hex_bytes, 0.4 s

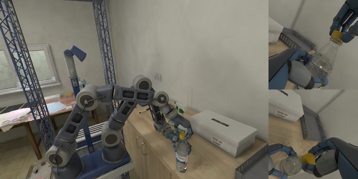R 201 415 521, 0 100 0, 92 0 -38, 24, tips 13 21 104, 18 57 106, 3 57 105, -10 51 102. L 199 513 526, -19 17 -97, -98 2 20, 47, tips 15 -10 105, 18 -71 105, 4 -70 105, -10 -70 102. Camera 1540, -3 30 95, 100 9 0

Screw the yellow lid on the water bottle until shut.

8018017FC800800800E468058257EC7FF7E17F47FD7F27FA800800800800800800800800800987800800800800800800800800800800800800
